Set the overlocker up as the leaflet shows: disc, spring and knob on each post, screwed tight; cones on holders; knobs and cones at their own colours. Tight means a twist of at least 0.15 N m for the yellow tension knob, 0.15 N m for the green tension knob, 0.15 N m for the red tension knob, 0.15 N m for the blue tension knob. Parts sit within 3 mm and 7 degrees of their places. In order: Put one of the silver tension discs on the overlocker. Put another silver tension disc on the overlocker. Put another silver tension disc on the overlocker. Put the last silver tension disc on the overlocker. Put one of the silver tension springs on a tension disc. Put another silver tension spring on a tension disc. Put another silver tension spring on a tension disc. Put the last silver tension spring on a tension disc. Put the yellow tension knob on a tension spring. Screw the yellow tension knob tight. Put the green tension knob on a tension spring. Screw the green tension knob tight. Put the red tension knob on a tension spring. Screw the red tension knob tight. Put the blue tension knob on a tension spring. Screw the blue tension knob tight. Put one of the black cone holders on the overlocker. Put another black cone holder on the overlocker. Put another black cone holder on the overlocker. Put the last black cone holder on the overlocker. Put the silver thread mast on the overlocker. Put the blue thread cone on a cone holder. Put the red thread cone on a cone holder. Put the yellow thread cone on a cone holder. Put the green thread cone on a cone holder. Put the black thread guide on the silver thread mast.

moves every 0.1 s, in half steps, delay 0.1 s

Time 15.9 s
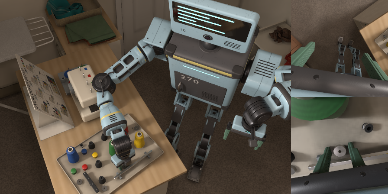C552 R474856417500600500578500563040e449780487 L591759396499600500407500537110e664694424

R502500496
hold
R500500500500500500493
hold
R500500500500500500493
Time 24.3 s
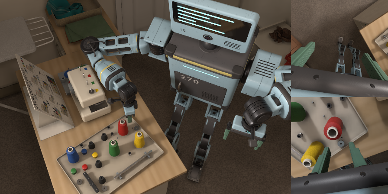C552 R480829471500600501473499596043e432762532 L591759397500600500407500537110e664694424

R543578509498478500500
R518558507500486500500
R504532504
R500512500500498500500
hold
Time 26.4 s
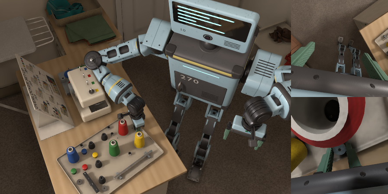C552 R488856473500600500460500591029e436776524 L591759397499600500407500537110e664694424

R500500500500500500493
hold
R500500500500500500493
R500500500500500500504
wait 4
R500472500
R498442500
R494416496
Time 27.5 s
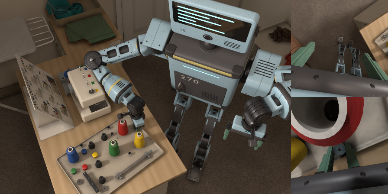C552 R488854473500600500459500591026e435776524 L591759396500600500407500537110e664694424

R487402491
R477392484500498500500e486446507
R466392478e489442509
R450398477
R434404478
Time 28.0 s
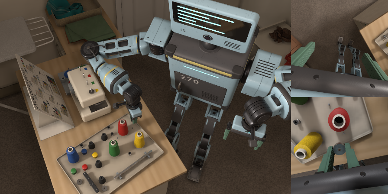C552 R483828469500600499459501591026e432763527 L591759397499600500407500537110e664694424

R423414489502498500500
R414420500
R407432516500498500500
R404440532
R405448550
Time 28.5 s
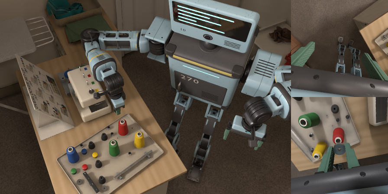C552 R462805468501600500458500591026e432753539 L591759396499600500407499537110e664694424

R410454564500498502500
R417462576
R423468583
R428474591502498500500
R434480597e542496583
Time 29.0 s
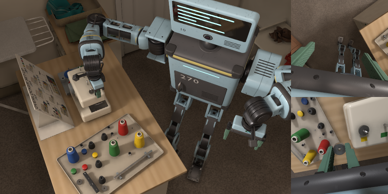C552 R438793485500600499456501590026e438748562 L591759397499600500407499537110e664694424

R444494594
R454506587
R468520564
R482532537
R493524513
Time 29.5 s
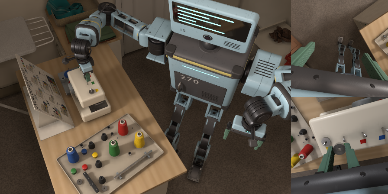C552 R424792509501600500456500590026e449746581 L591758397499600500407499537110e664694424

R498508502
R500500500500498500500
hold
hold
R500508500
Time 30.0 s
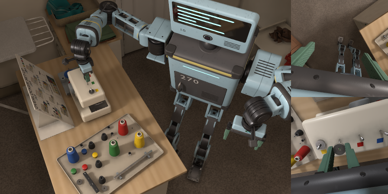C552 R424795510500600500455500589026e450746583 L591759397499600500407499537110e664694424

R498514500
R498514500
R498512500
R500510500
R500508500
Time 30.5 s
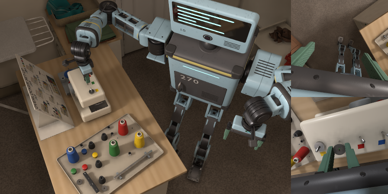C552 R423798510500600500455500589026e450745583 L591759397499600500407500537110e664694424

hold
hold
hold
R502518500
R502536500e500506500
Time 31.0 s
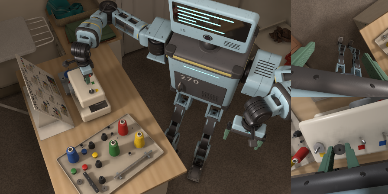C552 R423800510500600500455500589026e450745583 L591759397499600500407500537110e664694424

R500538500
R500528500
R502514500
hold
hold
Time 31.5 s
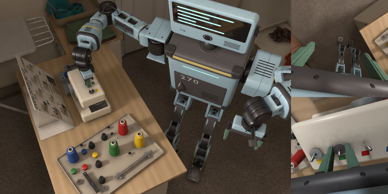C552 R423807510500600500455500589026e450746583 L591759397499600500407500537110e664694424

R500500500500500500514
R500500500500500500511
hold
hold
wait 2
R500470500
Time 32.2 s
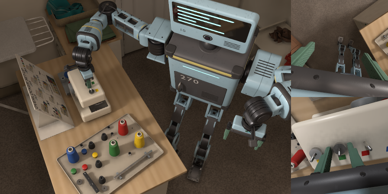C552 R423807510500600500455500589037e450746583 L591759397499600500407500537110e664694424

R500438502500502500500
R502414502500514500500
R502402500500528500500e493504492
R500396498500544500500e487504485
R498398500500556500500e485498481
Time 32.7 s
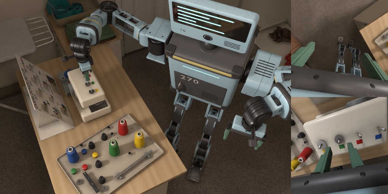C552 R424790510500600500464500593037e450746582 L591758397499600500407499537110e664694424

R500412500500560498500e487482481
R502432500500558498500e493470486
R502462500502552498500e500468496
R500490500502542500500e506470504
R498502500500526500500
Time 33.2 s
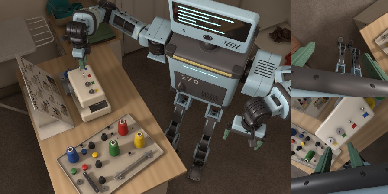C552 R424769510501600500515500599037e447741579 L591759397500600500407500537110e664694424

hold
hold
hold
B508505496
B521512491
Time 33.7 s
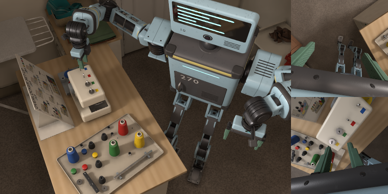C552 R423770510500600500526500597037e448739579 L591759397499600500407500537110e664694424

B534520486
B542525483
B545527481
B540524483
B529517488
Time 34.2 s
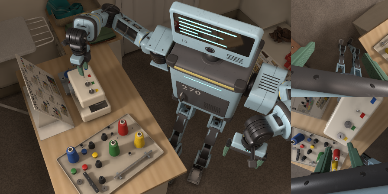C552 R425770497500600500531500595037e454739566 L587759375499600500409499542110e661694399

B515508494
hold
hold
hold
hold
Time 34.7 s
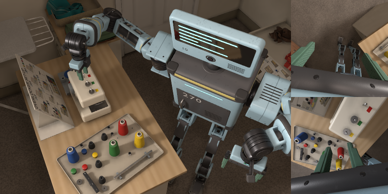C552 R425770492500600500533500594037e455739559 L584758366500600500410500544110e659694388

hold
hold
hold
R499516480500496500500e491494489
R499534452500490500507e478498473
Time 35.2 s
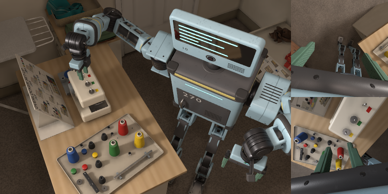C552 R425770492500600500533500594037e455739559 L584759366500600500410500544110e659694388

R497554426500482500500
R494566410500476500500
R495572400500470500500
R495574396500468500500
R495574394498468502500
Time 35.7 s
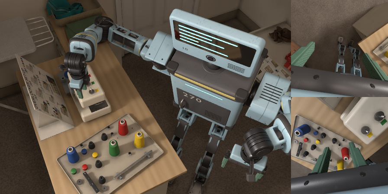C552 R425786470501600500512499599044e442748540 L584759366500600500410500544110e659694388

R495576394498468502500
R495576396500468500500
R495574396500468500500
R495574394500468502500e489548400
R495574394498468502500e497544400
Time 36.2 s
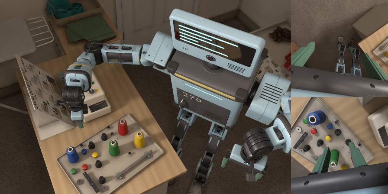C552 R423805444501600500485500599044e436761519 L584759366500600500410500544110e659694388

R493574394498466502500e505544399
R493574396498466502500
R493576396500468502500
R493576396500468502500
R493576402498470502500
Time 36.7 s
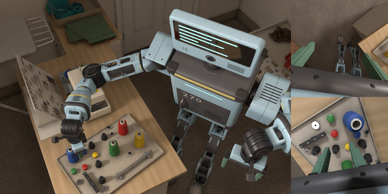C552 R422825416501600501456500590044e439773491 L584759366500600500410500544110e659694388

R494572412498472502500
R494562436498480502500
R495546458498488502500
R495526482498494502500
hold
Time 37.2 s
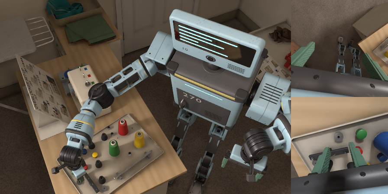C552 R422844396500600501437500578044e449778467 L584759366500600500410500544110e659694388

R498500500500500500500
hold
hold
R496520500
R494540500
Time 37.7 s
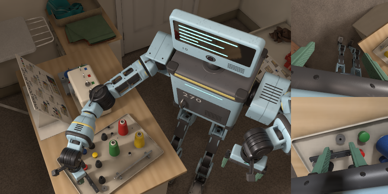C552 R421844396500600500437500578044e449778467 L584759366499600500410500544110e659694388

R494548500
R494538498
R498530500
R500522500
R500512500
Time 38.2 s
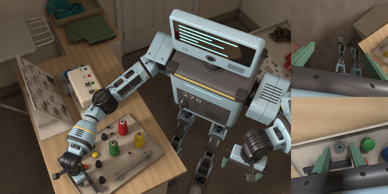C552 R420855396500600500437500578044e453782463 L584759366499600500410500544110e659694388

hold
hold
R500500500500500500493
hold
R500500500500500500493
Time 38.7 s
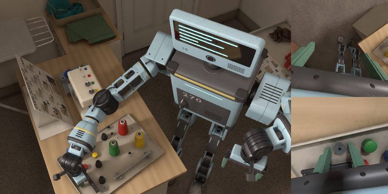C552 R420856396500600500437500578036e453782463 L584759366499600500410500544110e659694388

R500500500500500500493
R500500500500500500493
R500500500500500500493
hold
hold
R500500500500500500493
R500500500500500500504
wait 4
R492474503
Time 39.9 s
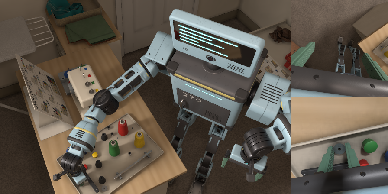C552 R420856396500600500437500578027e453782463 L584759366499600500410500544110e659694388

R482446507
R463422522500504500500
R449414540500506500500
R444410558500508500500
R449414572500510498500
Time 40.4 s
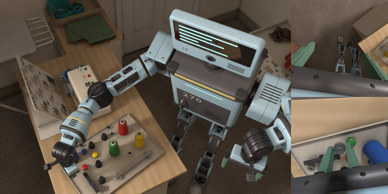C552 R410836403500600500440500580027e445774472 L584759366499600500410499544110e659694388

R456420585500512498500
R464422593500512498500
R475428600502512500500
R481434606502512500500
R489440609502512498500
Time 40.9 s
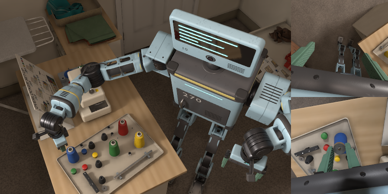C552 R401817426500600500448500586027e437767492 L584759366499600500410499544110e659695388

R495442611500512498500
R502446614500512498500
R506450616502512498500
R510454616502512498500
R514458617500512498500
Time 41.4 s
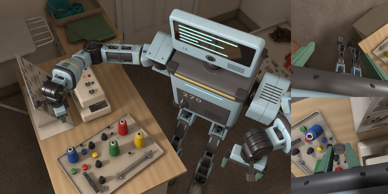C552 R401802456500600500458500591027e436758521 L584759366499600500410499544110e659695388

R518462619500512498500
R522464621500512500500
R526468619500512500500
R528472618500512498500
R530476618500512498500
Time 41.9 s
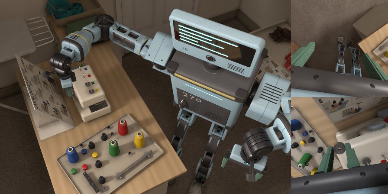C552 R407792488500600500469500595027e448742550 L584759366499600500410499544110e659695388

R534480620502512498500e582456581
R536488614502510498500
R533498604500510498500
R525512578
R517518551500504500500
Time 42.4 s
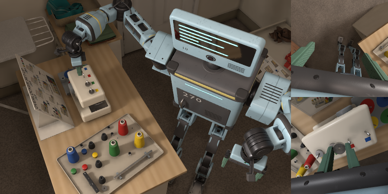C552 R416790519501600500479500598027e472729572 L584759366499600500410499544110e659694388

R508514524
R503506508
hold
hold
R498516502
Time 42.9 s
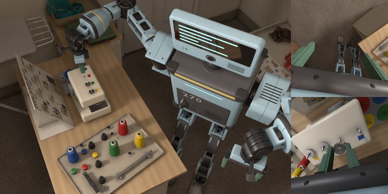C552 R417792523501600500480500598027e475729573 L584759366499600500410499544110e659694388

R496532504
R496528502
R498514500
R500508500
R500508500
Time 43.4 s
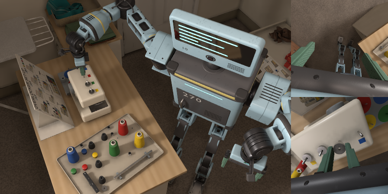C552 R417797523501600500480500598027e474729573 L584759366499600500410500544110e659694388

R500508500
R500508500
hold
hold
hold
R500518500
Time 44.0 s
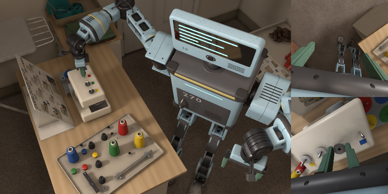C552 R417799523501600500479500598027e474730573 L584759366499600500410500544110e659694388

R500536500
R500538500
R500526500e496510500
R500514500
hold
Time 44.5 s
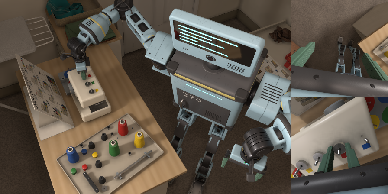C552 R417806523501600500479500598027e472731572 L584759366499600500410500544110e659694388

hold
hold
R500500498500500500514
R500500498500500500509
R500500500
hold
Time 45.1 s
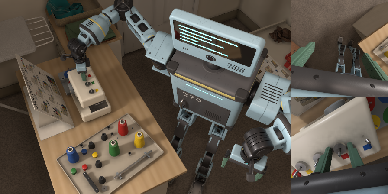C552 R417806523501600500479500598036e472731572 L584759366499600500410500544110e659694388

hold
hold
R500472500
R500442498
R503424490
R506422474500502500507e498494496
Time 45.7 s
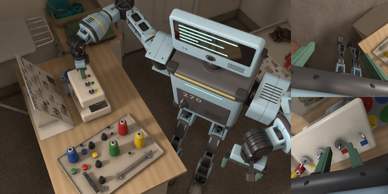C552 R417796522501600500479500598036e474729573 L584759366499600500410500544110e659694388

R512444441500506500500e477502486
R518476411500508500500e456508471
R523506392500510500500e441514458
R526524384500512498500e432524448
R526534384500514500500e430534443
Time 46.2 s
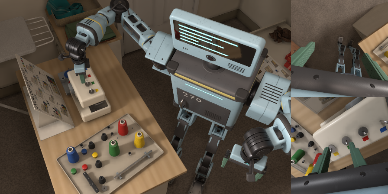C552 R421790502501600500486500599043e466731567 L584759366500600500410500544110e659694388

R526542386500514500500
R527546388498514500500
R527548388498516500500
R527550390498516500500
R527550390500514500500
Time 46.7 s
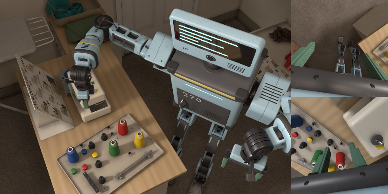C552 R428802471501600500500500600043e447743549 L584759366500600500410500544110e659694388

R529550390500514500500
R529552390498514500500
R529552390498514502500
R529552392500514502500e487558393
R529552392500514500500
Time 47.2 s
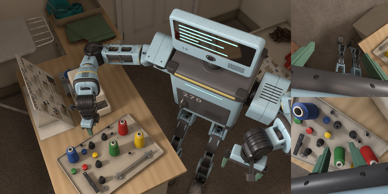C552 R437818439501600500515499599043e436765516 L584759366500600500410500544110e659694388

R527552392498514500500
R529552392498514502500
R529552392498514502500
R531552392500514500500
R531552392500514500500
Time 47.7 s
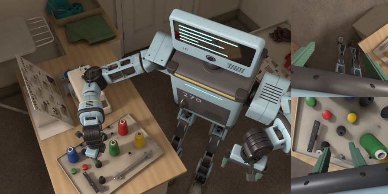C552 R444830413501600500527500596043e439775493 L584759366500600500410500544110e659694388

R529552398498512502500
R526548406498510502500
R519540429498506500500
R511532453498504500500
R503518478
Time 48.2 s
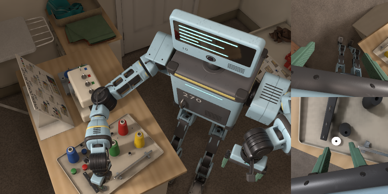C552 R452844388501600501536499593043e452783465 L584759366500600500410500544110e659694388

hold
R498500500
hold
hold
hold
R502520500
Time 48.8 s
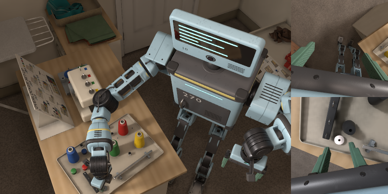C552 R452844387500600500536500593043e453783464 L584759366499600500410500544110e659694388

R502540500
R502548498
R500540498
R502530498
R502522500
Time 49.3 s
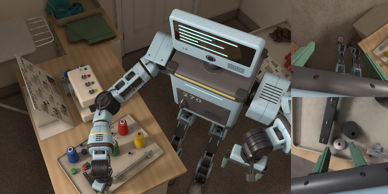C552 R452853387500600500536500593043e455786463 L584759366499600500410500544110e659694388

R500512500
hold
hold
R500500500500500500493
hold
